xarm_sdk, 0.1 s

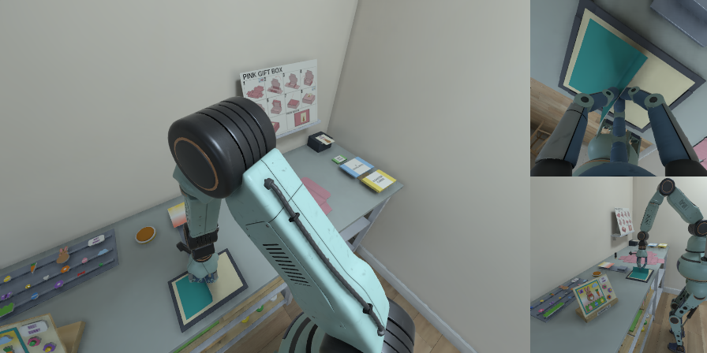R 363 191 59, 0 17 -99, -1 -99 -17, 1, tips 0 -8 147, 7 6 146, -7 6 146. Base. Camera 38 164 769, 60 -41 -68, -56 -83 0
arm.set_servo_cartesian([363.0, 191.1, 59.3, -170.3, 0.4, -0.7])
arm.set_gripper_position(8)
arm.move_thumb(0.0, -7.8, 147.3)
arm.move_index(7.0, 5.7, 146.4)
arm.move_middle(-7.2, 5.7, 146.5)
base.move(0.0, 0.0, 0.0)

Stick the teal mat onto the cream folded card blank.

arm.set_servo_cartesian([363.2, 191.5, 54.1, -172.0, 0.3, -0.8])
arm.set_gripper_position(0)
arm.move_thumb(0.0, -2.9, 145.1)
arm.move_index(4.6, 2.6, 144.8)
arm.move_middle(-4.9, 2.7, 144.7)
base.move(0.1, -0.2, 0.0)
